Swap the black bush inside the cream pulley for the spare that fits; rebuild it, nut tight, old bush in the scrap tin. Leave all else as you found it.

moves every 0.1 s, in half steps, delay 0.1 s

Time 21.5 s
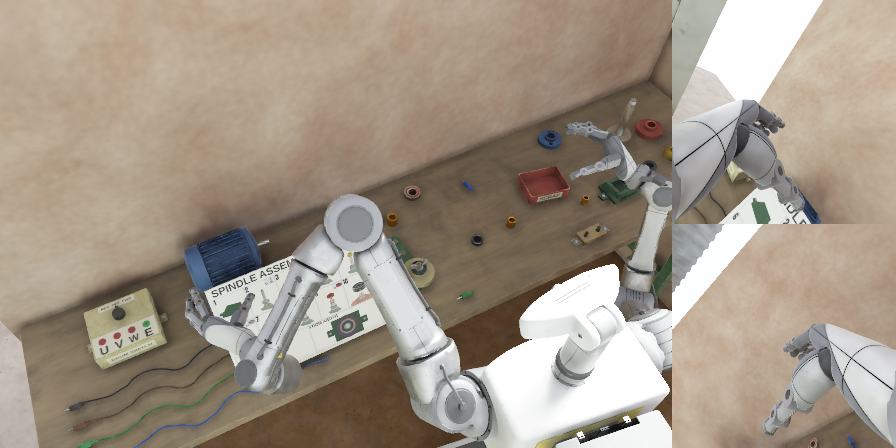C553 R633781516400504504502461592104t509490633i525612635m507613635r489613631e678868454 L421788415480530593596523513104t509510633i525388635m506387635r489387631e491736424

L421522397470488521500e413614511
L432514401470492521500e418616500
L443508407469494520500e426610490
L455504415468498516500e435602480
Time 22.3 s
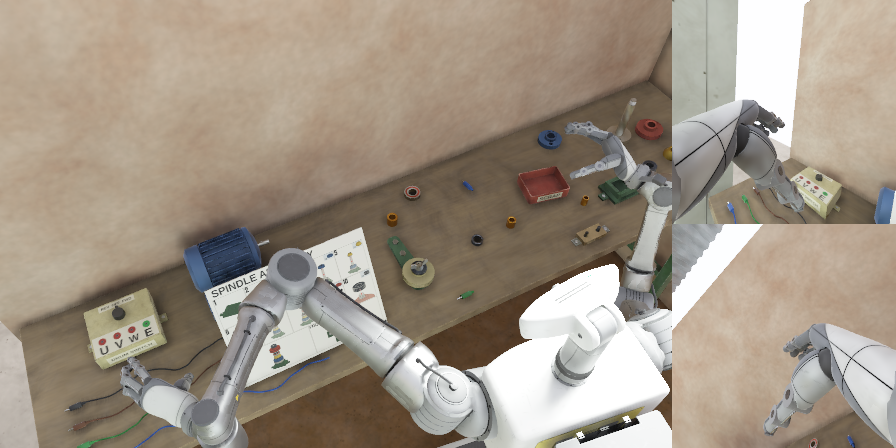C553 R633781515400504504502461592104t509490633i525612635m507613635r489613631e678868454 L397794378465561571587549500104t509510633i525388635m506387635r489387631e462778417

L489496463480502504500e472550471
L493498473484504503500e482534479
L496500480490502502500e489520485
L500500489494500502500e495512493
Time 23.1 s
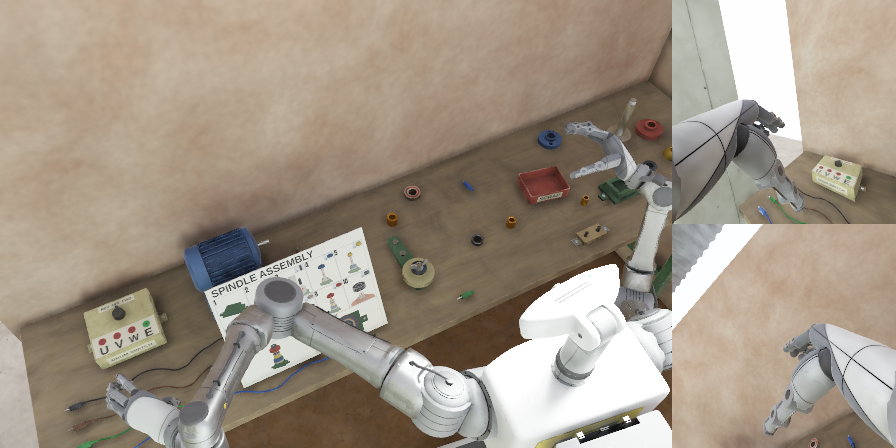C553 R633781515400504504502461592104t509490633i525612635m507613635r489613631e678868454 L394793370465571561586551490104t509510633i525388635m506387635r489387631e457786412

hold
hold
L503500497
L505500496
hold
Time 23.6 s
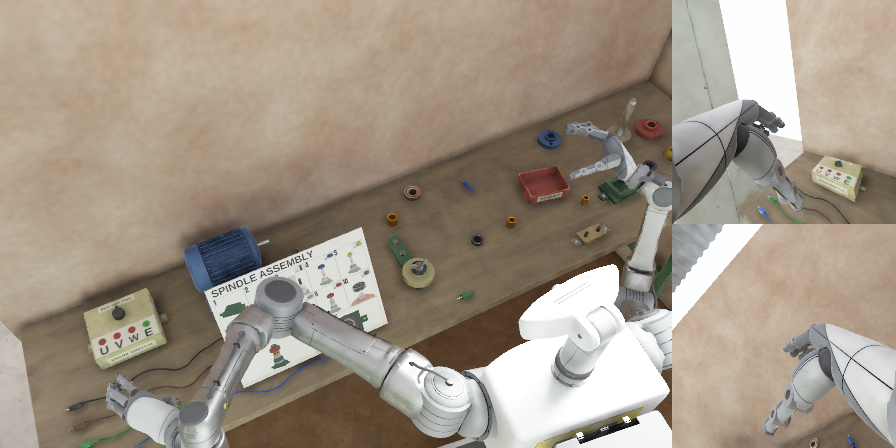C553 R633781515400504504502461592104t509490633i525612635m507613635r489613631e678868454 L394793370465571561586551490104t509510633i525388635m506387635r489387631e457786412

L501502497
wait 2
L502498499501500502500
L497494508501502506500e505482507
L492484521501504513500e513462514
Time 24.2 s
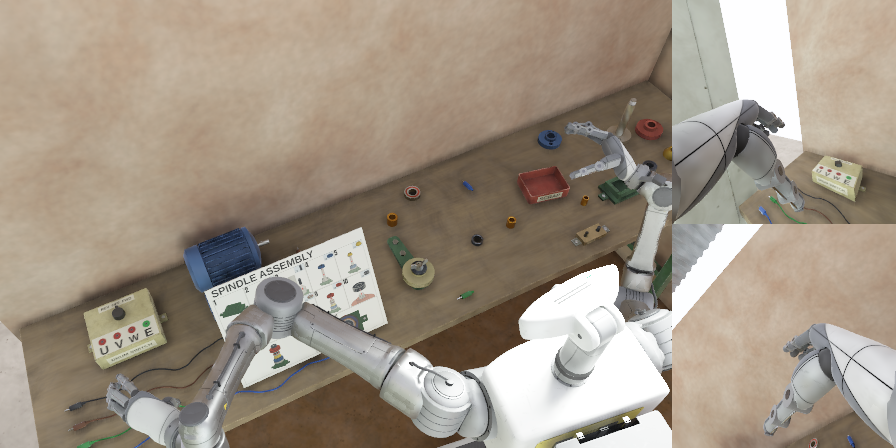C553 R633781515400504504502461592104t509490633i525612635m507613635r489613631e677868453 L394793370464571561585551490104t509510633i525388635m506387635r489387631e457785412

L484470535503504518500e525436524
L481458547506504524500e533422527
L481444554505504528500e541406526
L481436554504502531500e545400520
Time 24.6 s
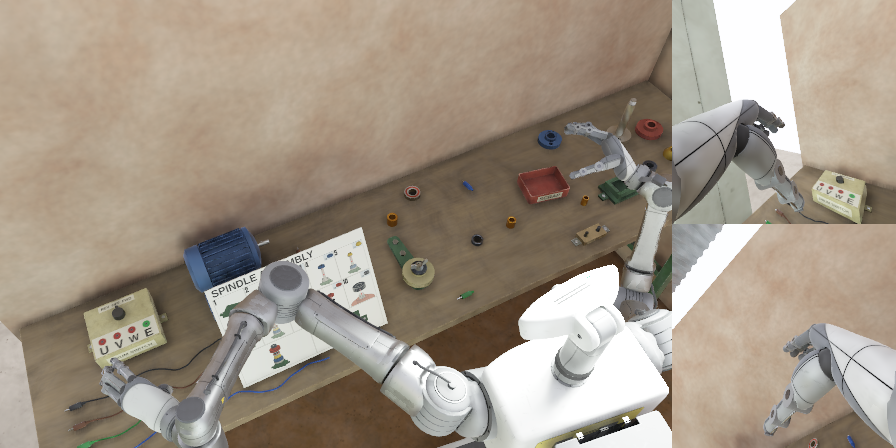C553 R633781516400504504502461592104t509490633i525612635m507613635r489613631e677868454 L389785378457563564576563489104t509510633i525388635m506387635r489387631e464769417

L483432551504500531500e549400514
L487432547505500528500e548406506
L493440535506498524500e543420499
L497452523503498516500e534440499
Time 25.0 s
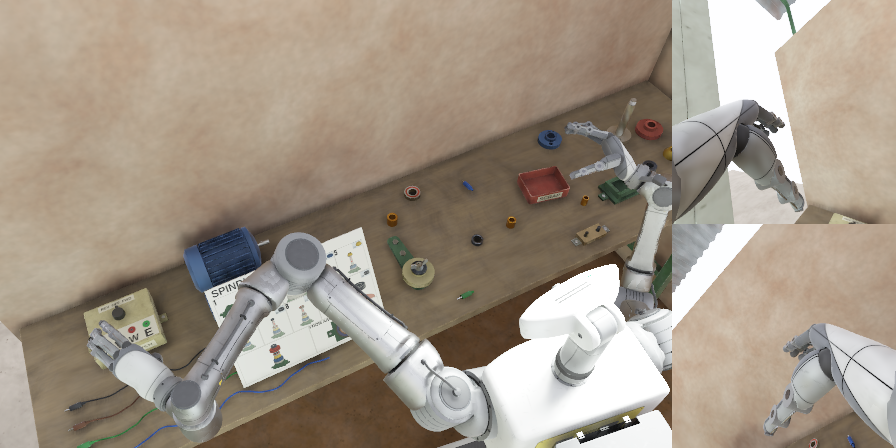C553 R633781516400504504502461592104t509490633i525612635m507613635r489613631e677868453 L385771389445551566561578491104t509510633i525388635m506387635r489387631e473750419

L498472512502498510500e521464498
L500490504
hold
hold
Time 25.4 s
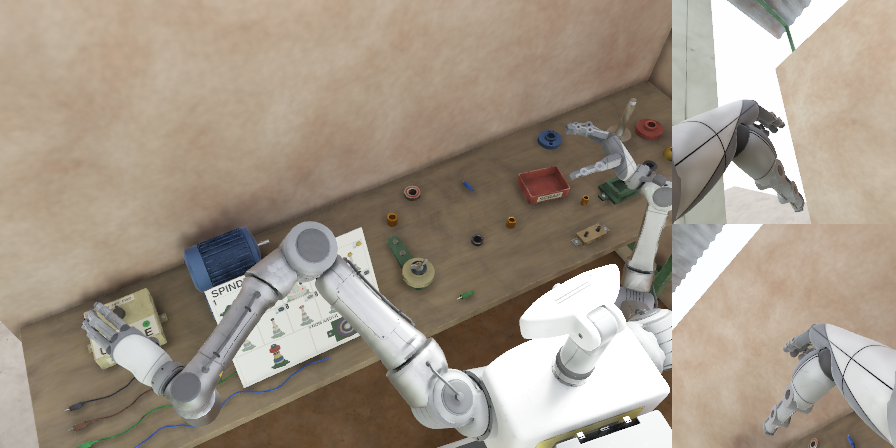C553 R633781515400504504502461592104t509490633i525612635m507613635r489613631e677868453 L385765392441546566556582492104t509510633i525388635m506387635r489387631e476745418

hold
hold
Le490540517
Le479584533
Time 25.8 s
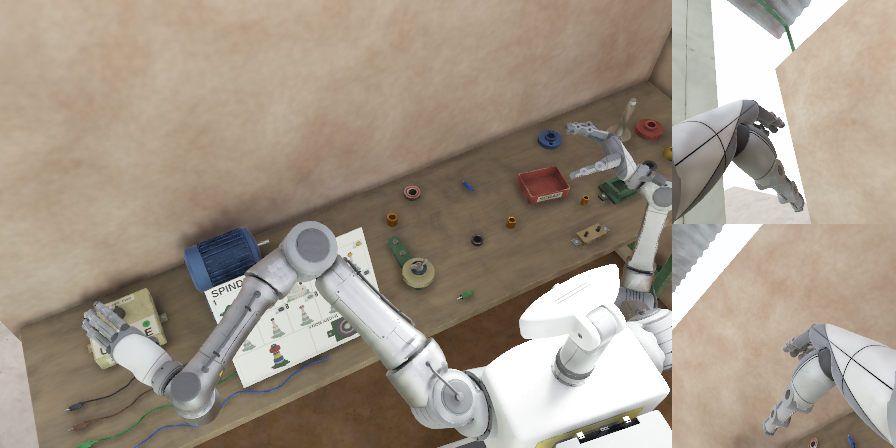C553 R633781515400504504502461592104t509490633i525612635m507613635r489613631e677868453 L385765392441546566556582492104t509510633i525388635m506387635r489387631e475748420

L500502500e475604534
Le476604525
Le474610515
Le475610508
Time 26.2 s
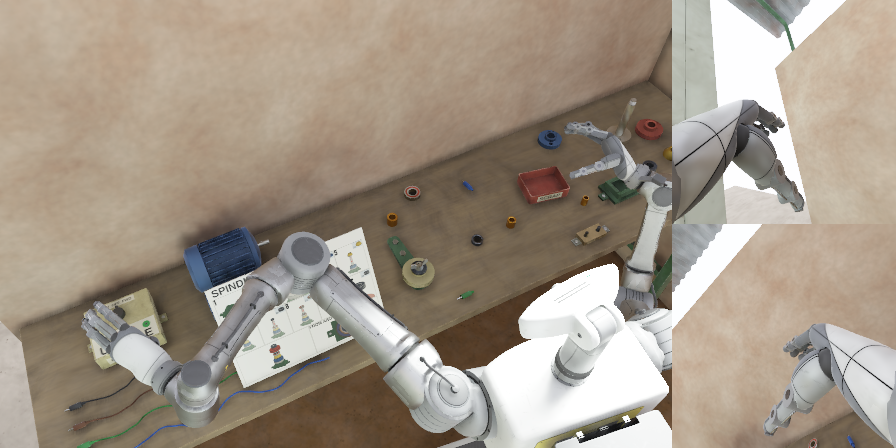C553 R633781516400504504502461592104t509490633i525612635m507613635r489613631e678868454 L385765392441547566557582492104t509510633i525388635m506387635r489387631e470770425

Le475610498
Le476610489
Re501498502 Le476610480
Le479606472
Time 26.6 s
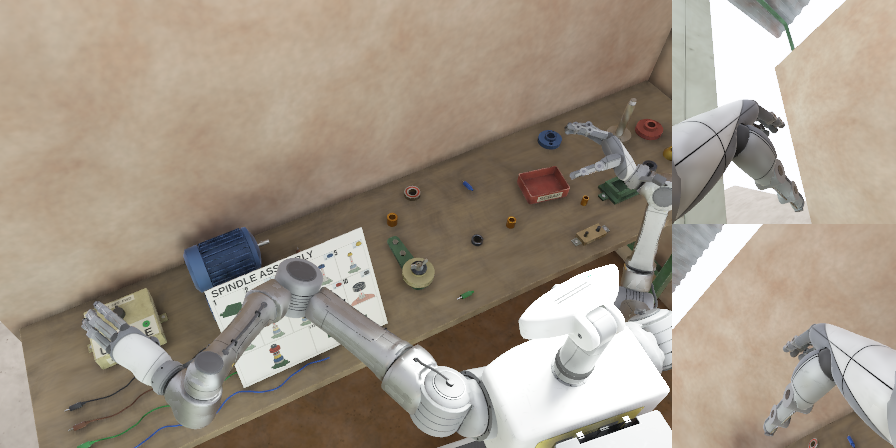C553 R633781516400504504502461592104t509490633i525612635m507613635r489613631e678868454 L385765392441547566557582492104t509510633i525388635m506387635r489387631e465793423

Le478606459
Le479604450
Le479600441
Le482594432
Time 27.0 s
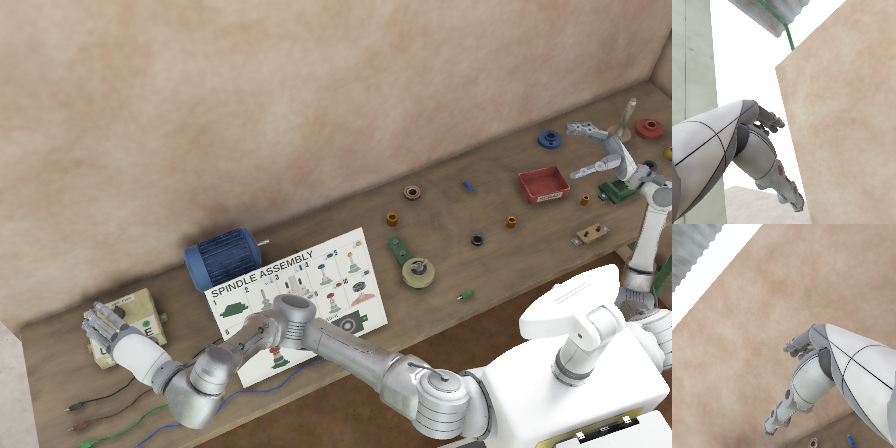C553 R633781516400504504502461592104t509490633i525612635m507613635r489613631e678868454 L385765392441547566557582492104t509510633i525388635m506387635r489387631e460815413

Le482586423
Le486582415
Le488574410
Le490568400
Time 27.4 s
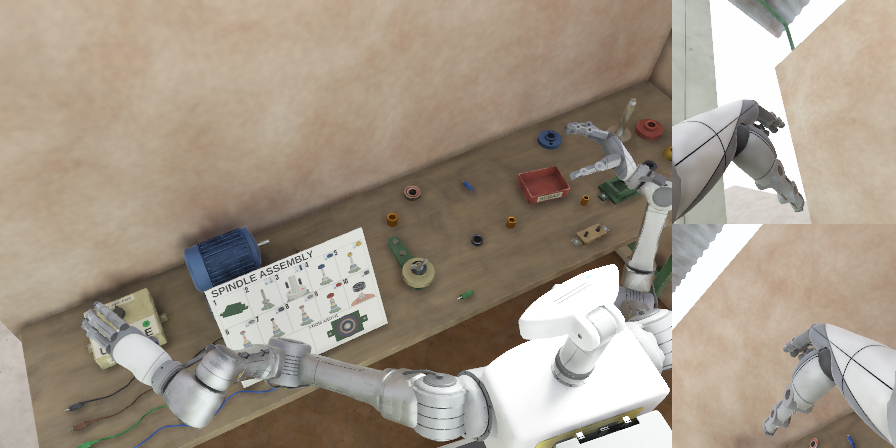C553 R633781515400504504502461592104t509490633i525612635m507613635r489613631e678868454 L385765392441547566557582492104t509510633i525388635m506387635r489387631e457833396

Le491560393
Le495544400
hold
hold
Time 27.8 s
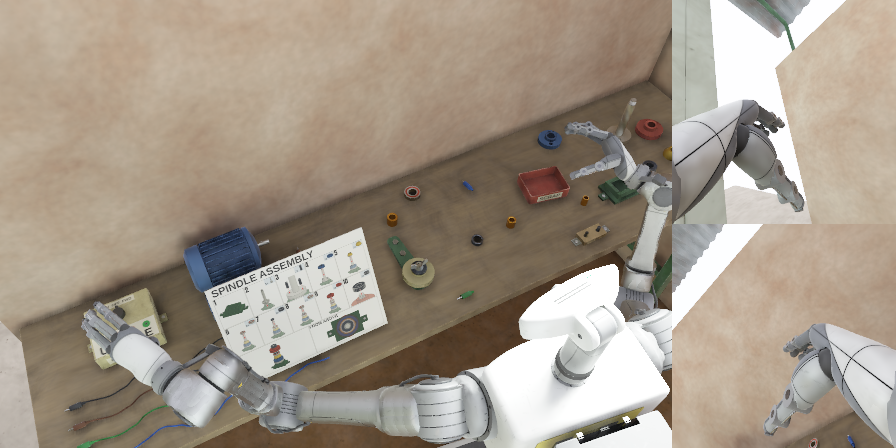C553 R633781515400504504502461592104t509490633i525612635m507613635r489613631e678868453 L385765392441547566557582492104t509510633i525388635m506387635r489387631e456842377

hold
hold
hold
hold
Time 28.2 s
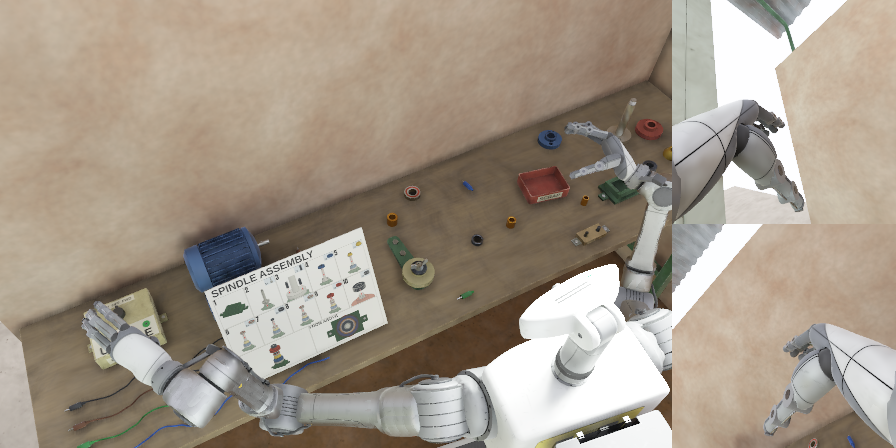C553 R633781515400504504502461592104t509490633i525612635m507613635r489613631e678868453 L385765392441546566556582492104t509510633i525388635m506387635r489387631e456842377

Rr500493501
Rr499465497
Ri501500500r500436470
Rr500442450
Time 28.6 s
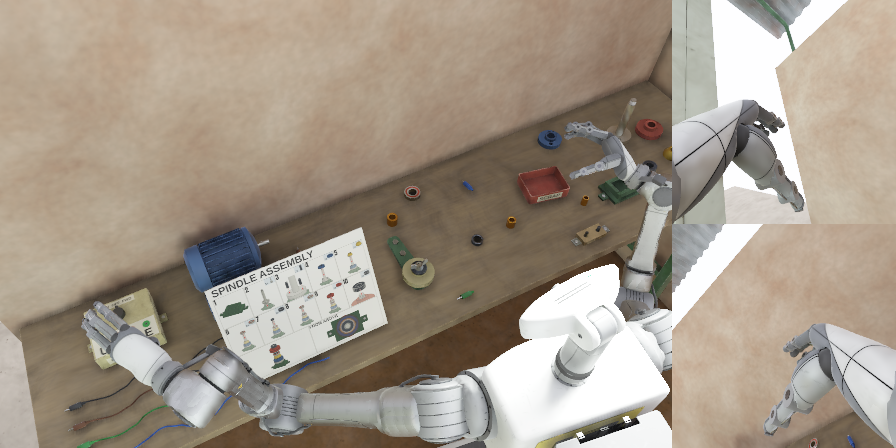C553 R633781515400504504502461592104t509490633i525612635m507613635r486572625e678868453 L385765392441546566556582492104t509510633i525388635m506387635r489387631e456842377

Rr503471448
hold
Rr500501489
Rr500501496
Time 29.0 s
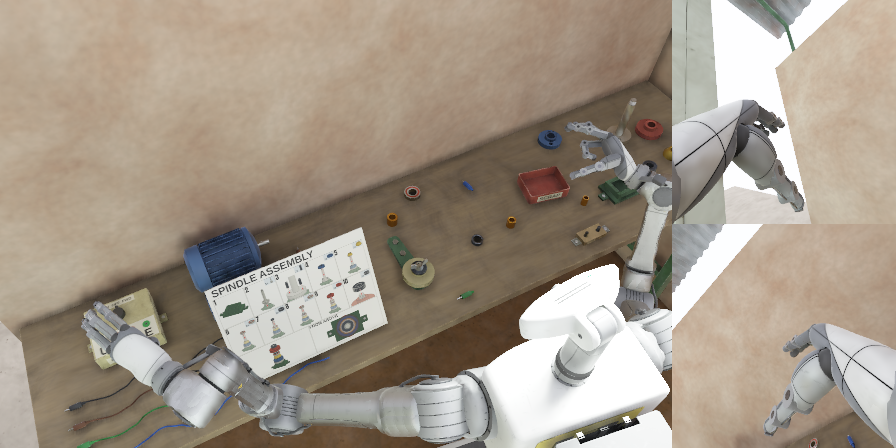C553 R633781515400504504502461592104t509490633i526612635m507613635r489543573e678868453 L385765392441546566556582492104t509510633i525388635m506387635r489387631e456842377

R496506495501500497500t501505501i500496501m500497500
R482514493502498490500t501508501i500493501m500493500
R463524490504496483500t502510500i500491500m500491500
R444534485504492474500t502510500i500490499m500490500
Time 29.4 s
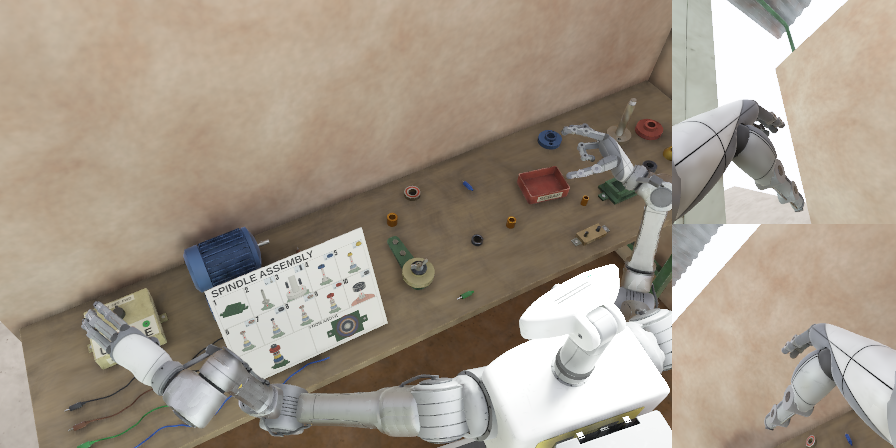C553 R629784514401510502498460592091t510498634i526604636m506606635r489544571e678868453 L385765392441546566556582492104t509510633i525388635m506387635r489387631e456842377

R433542481506492469500t502510500i500490499m500490500e505494507
R429546480507492465500t502510500i500490500m500489500e502492510
R426548479507492465500t502510500i500490500m500489500e504488514
R426548479507490465500t502510500i500490500m500489500e504484516
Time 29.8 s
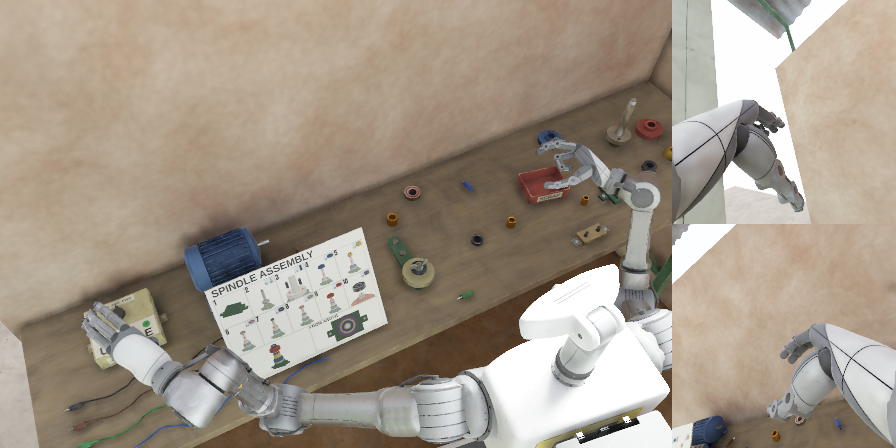C553 R614794510406534498483458589065t512511634i526591635m506592635r489544571e679867455 L385765392441546566556582492104t509510633i525388635m506387635r489387631e456842377

R425548477507490465500t501504500i500495500m500495500e500482520
R423546478509492464500t500503500i500495500m500495500e498478525
R423548478509492464500t500503500m500496500e493476529
R424548480507492465500t500501500i500499500m500499500e488474533
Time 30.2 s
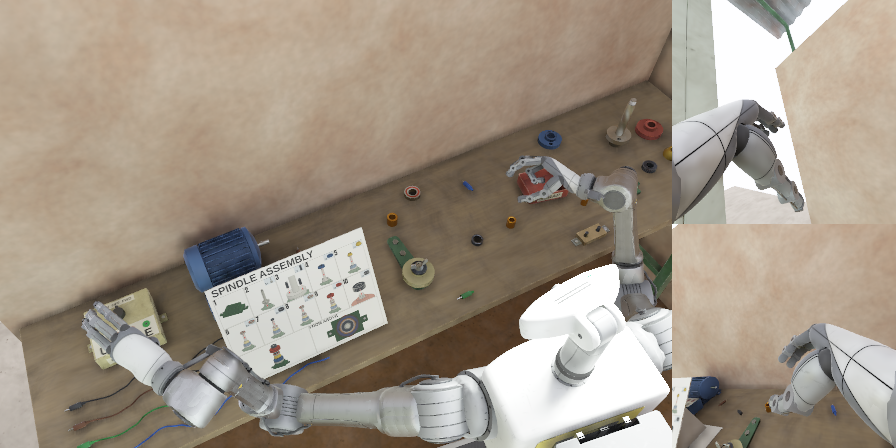C553 R597805506418557494466460585051t513517634i526584635m506584635r489544571e678863459 L385765392441546566556582492104t509510633i525388635m506387635r489387631e456842377

R424548480507492465500t501512499i499494500m500494499r500500498e483472536
R423546478507490465500t500501500i500499500m500499500r500499500e475470539
R423546478507490465500t500507499i500496499m500496499r500500499e469468539
R422548479507492465500t499496500i500502500m500502500r500500501e461466541
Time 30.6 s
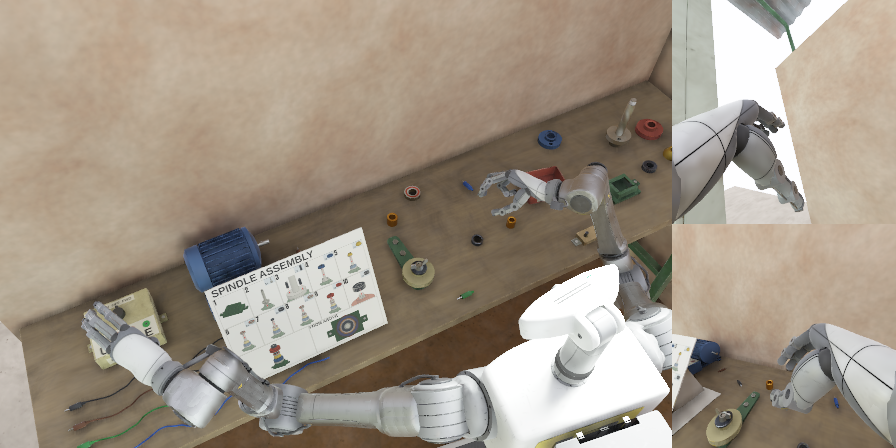C553 R581816502436577493451467581042t514522634i525580635m506581635r489543571e673857466 L385765392441546566556582492104t509510633i525388635m506387635r489387631e456842377

R422548479507492465500e454466541
R422548479507492466500e447466540
R422548479507492466500e439466537
R421548477507492465500e432464533
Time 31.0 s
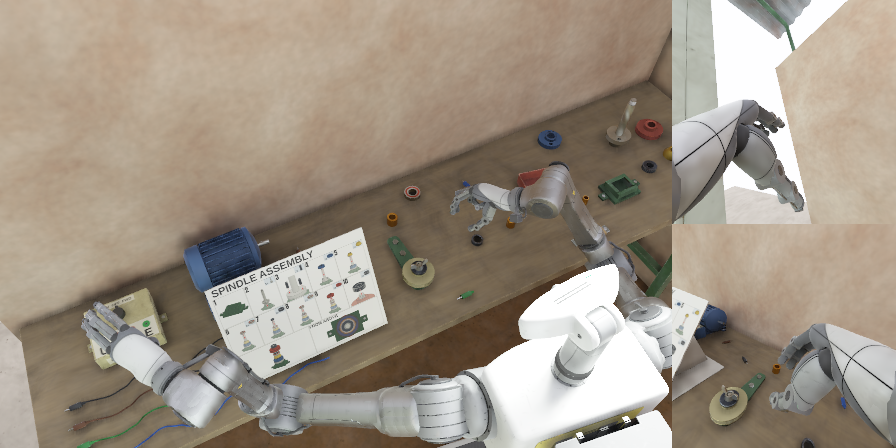C553 R565827498458591494439477576047t514520634i525582635m506583635r489544571e662851474 L385765392441546566556582492104t509510633i525388635m506387635r489387631e456842377

R421548477507490465500e435452536
R421550477507490466500e441440540
R425550477507492466500e438436537
R428546479508492468500e433434531
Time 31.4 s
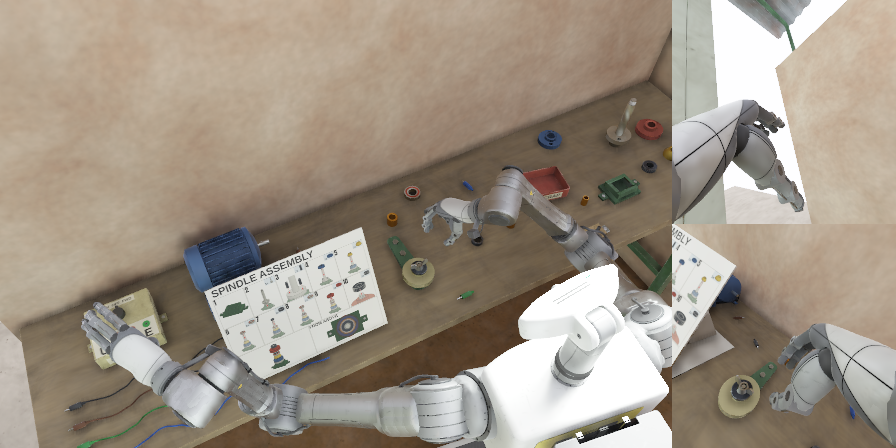C553 R549839493483599497430491571047t514519634i525582635m506583635r489544571e648839482 L384765392441546566557582492104t509510633i525388635m506387635r489387631e456842377

R436540482506494473500e436442523
R453530485505494481500e453450518
R472520490503496488500e471462513
Re488478507
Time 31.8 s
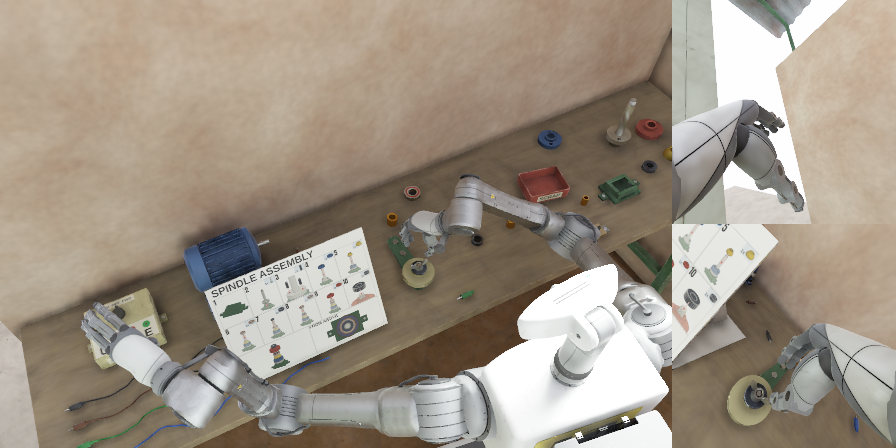C553 R539845490500600500426500568047t513519634i525582635m506583635r489544571e638828486 L384765392441546566557582492104t509510633i525388635m506387635r489387631e456842377

R501502497
hold
hold
hold
hold
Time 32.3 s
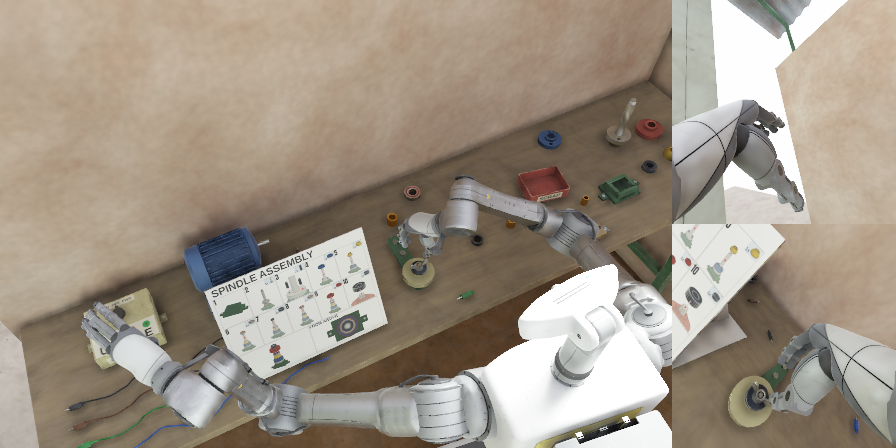C553 R539846490500600500426500567047t513519634i525582635m506583635r489544571e638828486 L384765392441546566556582492104t509510633i525388635m506387635r489387631e456842377

hold
R504502498
R506502498
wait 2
R502500499
R500502500 L506500499498502501500
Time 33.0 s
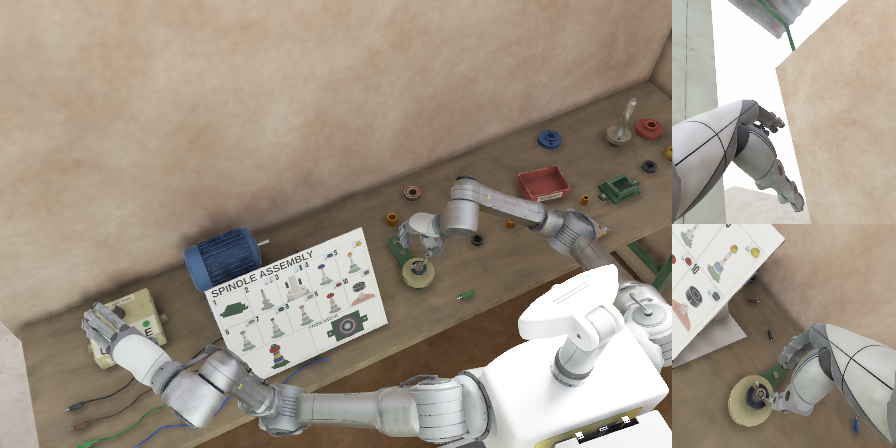C553 R539846490500600500426500567047t513519634i525582635m506583635r489544571e638828486 L384765392441546566556582492104t509510633i525388635m506387635r489387631e456842377

R491510508 L521500508496506500500
R479524518 L538500518491510499500
R471540523 L562498534483518501500
R469550524 L580498546478524500500
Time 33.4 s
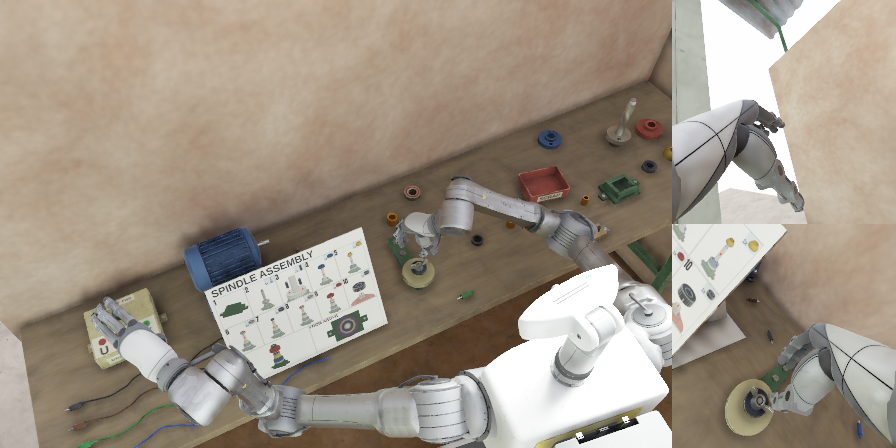C553 R535850494500600500426500567047t513519634i525582635m506583635r489544571e636829485 L392766396446551567555581482104t509510633i525388635m506387635r489387631e456842376

R481550517500500500500e488524488 L591498550477528501500
R493540505 L594498553476528499500
R497526493 L594498553474528500500e486480473
R495508487 L594498553474530500500e482478436
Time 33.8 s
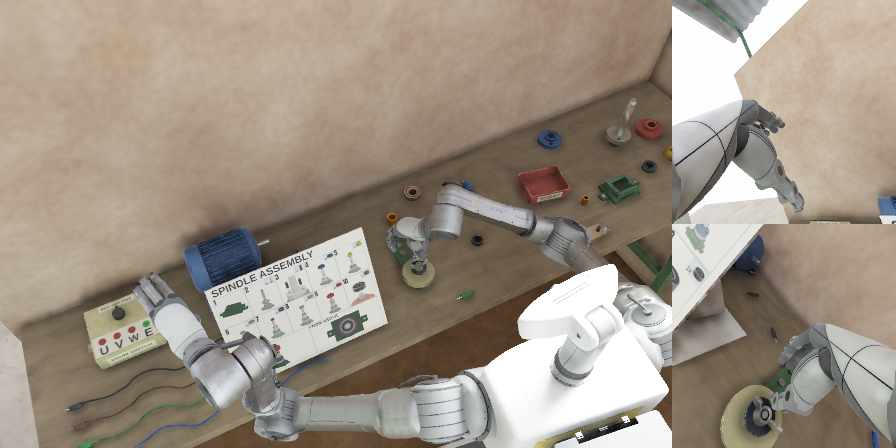C553 R531859496501600500426501567047t513519634i525582635m506583635r489544571e634833483 L411766408458563566549576458104t509510633i525388635m506387635r489387631e454839372

R494502481 L594500553476530499500e478470422
R496500480 L594500553476530499500e477460425
R500500485 L596500557476530499500e478450448
R502500484 L597498559476530499500e478438453
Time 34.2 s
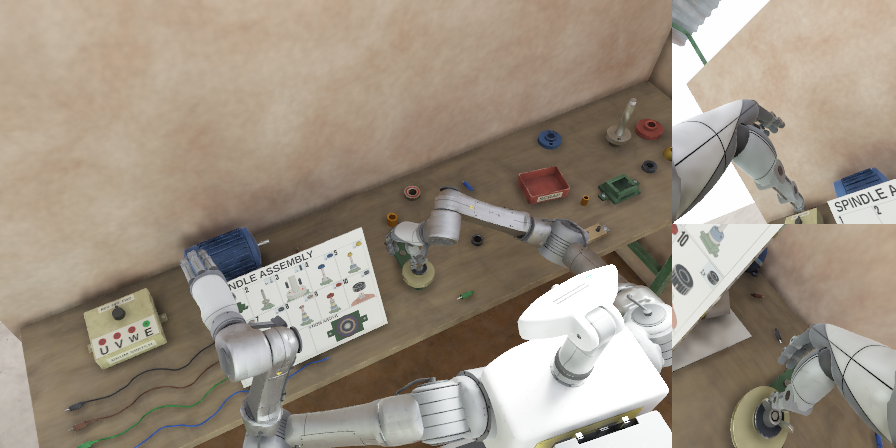C553 R530859492500600500426500567046t514521634i525582635m506583635r489544571e633833483 L431766420471575560538566436104t509510633i525388635m506387635r489387631e449831358

R506502482t500498500 L596500557475530498500e478432468
R506502482t499497501 L597500554475530498500e479428487
R509502485 L596498557478530499500e482428510
R512502486t499495501 L596498557478530499500
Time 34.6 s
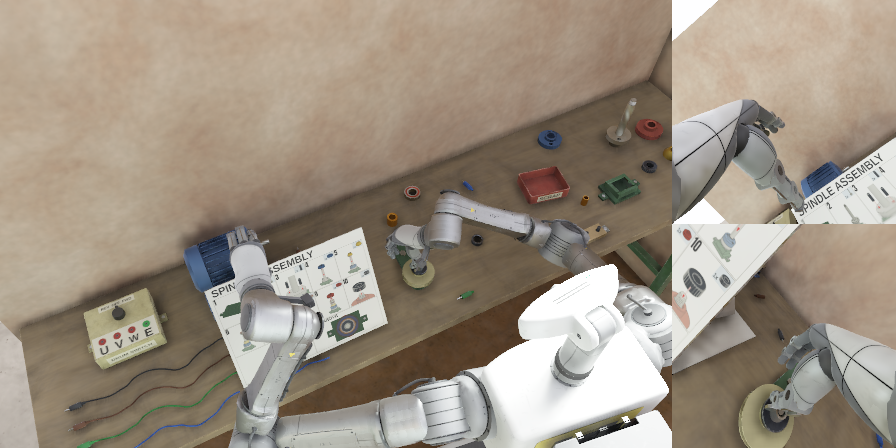C553 R531859490500600500426500567045t514522634i525582635m506583635r489544571e633834482 L451767432483585549524552418104t509510633i525388635m506387635r489387631e445816354

R514502487 L597498559476530499500
R516500487t499495500 L599498558476530499500
R522500491t499494500 L598498556478530499500
R525500494e512500502 L598500556478530499500e498406531
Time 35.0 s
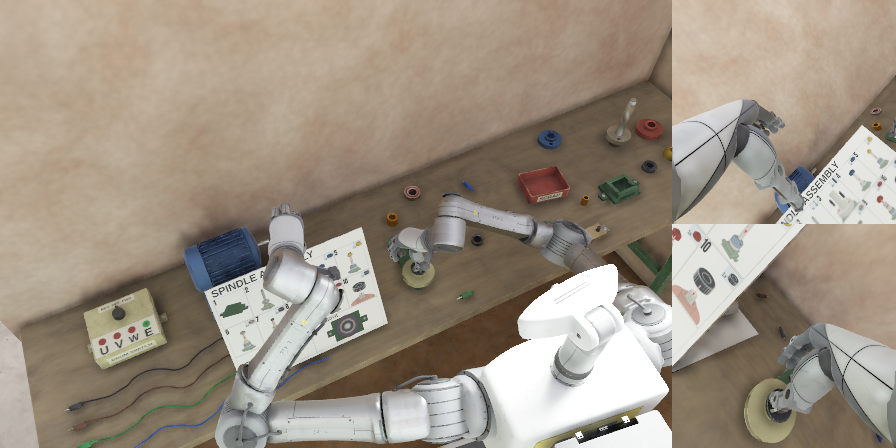C553 R534859487500600500426500567046t514520634i525582635m506583635r489544571e635834483 L471767444492593535505535407104t509510633i525388635m506387635r489387631e443797357

R529500501e522506501 L597500559478528499500e504412550
R529500507t499496500 L597498559478528499500e507430577
R527500517 L597498559477528497500e513456612
R520502522 L598500561477530497500e523472636
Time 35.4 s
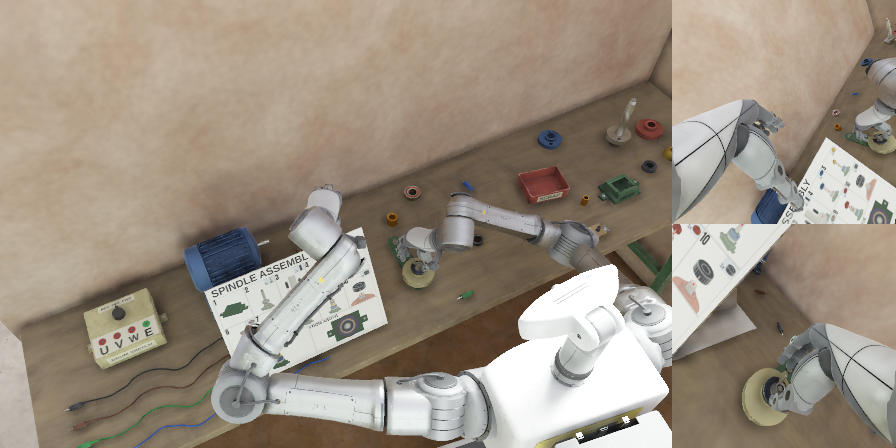C553 R539858489500600500426500568050t513517634i525582635m506583635r489544571e640835483 L491768456497598518486517403104t509510633i525388635m506387635r489387631e444782373

R514502527 L597500559478528499500e532478636
R505500528t500501500 L591500555480526500500e537484623
R496500526 L574500540485520500500
R485500521t501503500 L551500528489514500500
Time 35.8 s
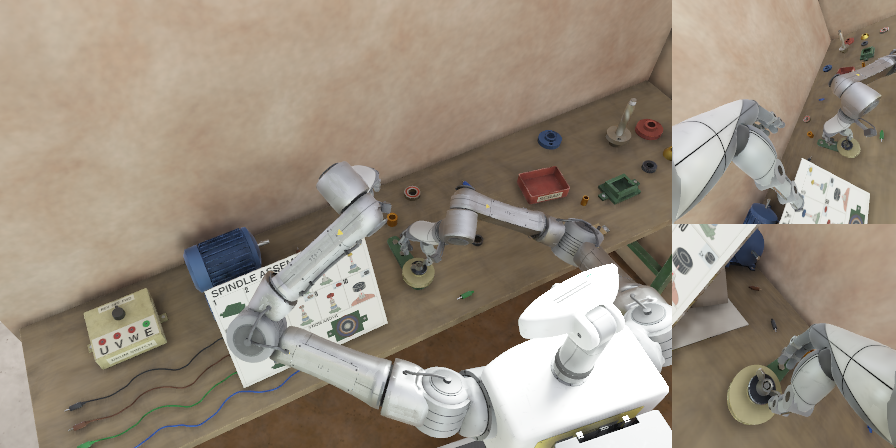C553 R540858495500600500426500568052t513514634i525582635m506583635r489544571e641834484 L509768467500600502468502405104t509510633i525388635m506387635r489387631e451777398

R478500516t501504500 L527500512496508500500
R473500509t501505499
R471498499t501506499
R472500490t501507499 L501502497
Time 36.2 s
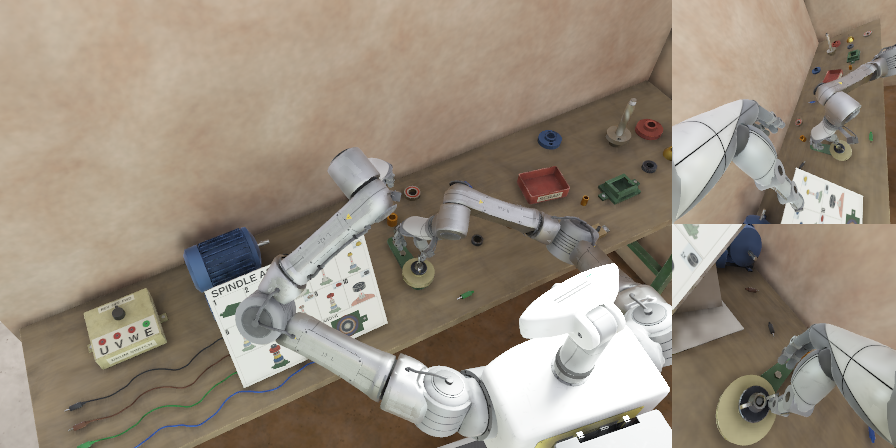C553 R535858497501600500426501567052t513514634i525582635m506583635r489544571e637832484 L512768469500600500465500406104t509510633i525388635m506387635r489387631e453777402

R478500483t501508500
R483500475t501507500e478506494
R489500470t501506500
R497500467
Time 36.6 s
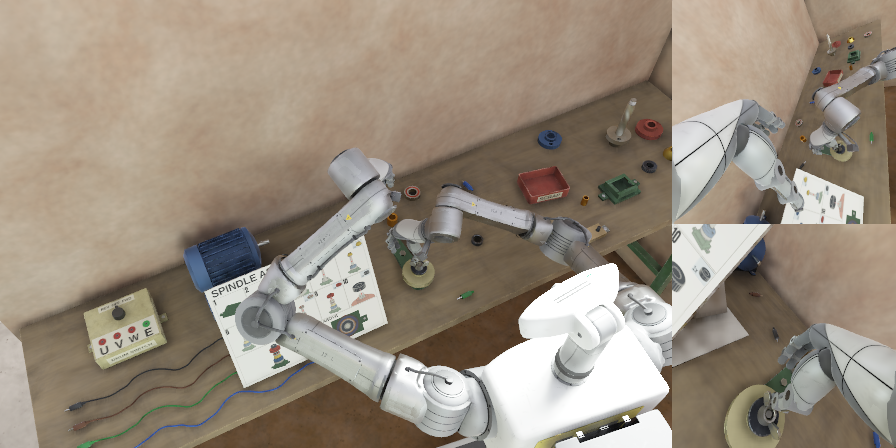C553 R531858493500600500426500567044t514522634i525582635m506583635r489544571e633833483 L512768469500600500465500406104t509510633i525388635m506387635r489387631e453777402

R507500466
R517500469t500498500
R526502478t499495501
R529502487t499493501
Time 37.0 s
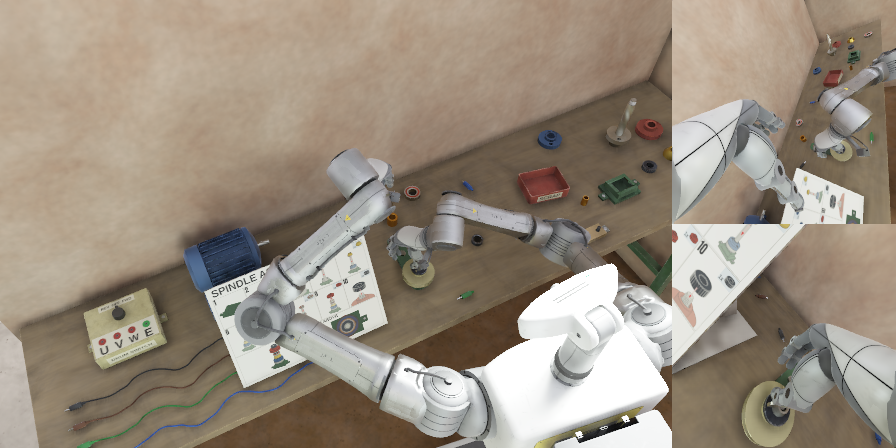C553 R533858488500600500426500567040t515526633i525582635m506583635r489544571e635834483 L512768468500600500465500406104t509510633i525388635m506387635r489387631e453777402

R531502496t499492501e523510499
R532502504t498491501
R528500514t499491500 L504500498
R523500523t499493500
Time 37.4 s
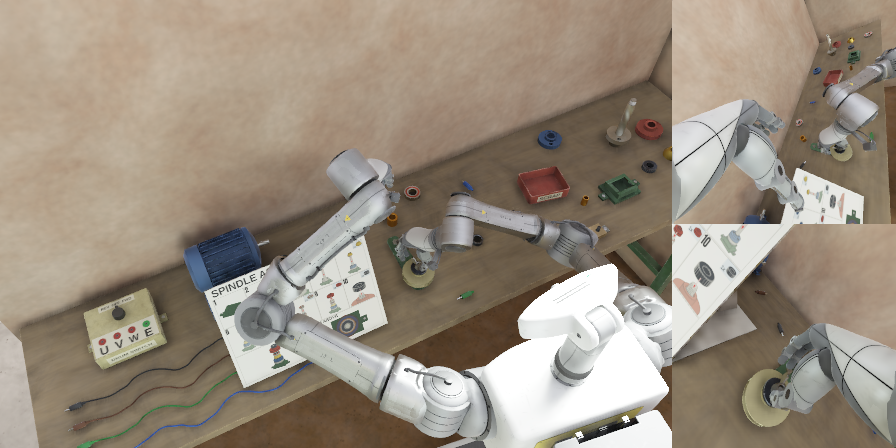C553 R539858488500600500426500568047t513519634i525582635m506583635r489544571e640835483 L512768468500600500465500406104t509510633i525388635m506387635r489387631e453777402

R514500527t499495500
R506502530
R495500528t500500501
R487500525t500503500
